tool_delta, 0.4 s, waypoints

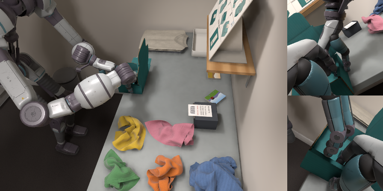R -132 897 937, 0 100 0, 23 0 97, 3, tips 22 48 152, 30 71 153, 6 72 154. L -222 852 971, 36 93 -8, -91 37 17, 63, tips 22 -17 153, 29 -102 154, 6 -99 154. Base. Camera 1728, -5 71 70, 100 7 0

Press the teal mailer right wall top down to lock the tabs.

R499500504500501500497t502527488i499483493m501488494 L499506520496499500498t500500500i502505501m500500500 B500500500
